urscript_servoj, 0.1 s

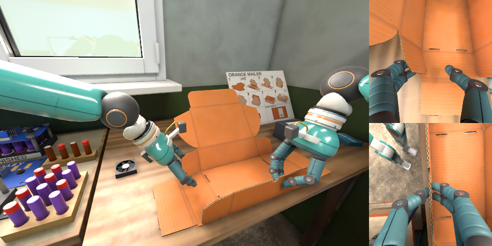R joints 56 43 -37 80 78 -92 7, 489 -180 55, -18 31 -93, 88 47 -1, 0, tips 0 -6 144, 12 7 146, -12 8 145. L joints 70 53 -79 100 64 -35 97, 498 59 40, 28 -52 -81, -88 -47 0, 60, tips 0 39 146, 12 -39 146, -12 -37 147. Torso joints 458. Base. Head 9 24. Camera 197 16 318, 90 15 -40, 16 -99 0
servoj([0.9845, 0.7437, -0.6504, 1.3881, 1.3542, -1.6023, 0.1276]) # right
rq_move(255) # right
set_thumb([0.000, -0.006, 0.144]) # right
set_index([0.012, 0.007, 0.146]) # right
set_middle([-0.012, 0.008, 0.145]) # right
servoj([1.2281, 0.9205, -1.3791, 1.7496, 1.1210, -0.6033, 1.6924]) # left
rq_move(134) # left
set_thumb([0.000, 0.039, 0.146]) # left
set_index([0.012, -0.039, 0.146]) # left
set_middle([-0.012, -0.037, 0.147]) # left
set_torso([0.458])
set_base([0.000, 0.000, 0.0000])
set_head([0.1634, 0.4127])

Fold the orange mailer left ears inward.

servoj([0.9830, 0.7358, -0.6557, 1.3674, 1.3429, -1.5870, 0.1053]) # right
set_thumb([0.000, 0.015, 0.131]) # right
set_index([0.012, -0.009, 0.138]) # right
set_middle([-0.012, -0.007, 0.138]) # right
servoj([1.2309, 0.8895, -1.3503, 1.8317, 1.0115, -0.7037, 1.8396]) # left
rq_move(136) # left
set_thumb([0.000, 0.039, 0.145]) # left
set_index([0.012, -0.037, 0.146]) # left
set_base([0.000, 0.000, 0.0002])
